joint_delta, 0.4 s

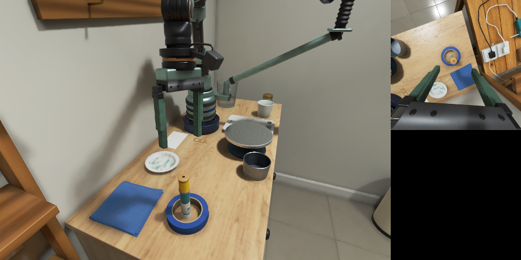R joints -17 22 81 67 132, 478 145 1049, 16 5 -99, 89 -43 12, 80. Camera 795 317 1268, -79 -35 -50, -39 92 -2

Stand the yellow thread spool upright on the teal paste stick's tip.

done
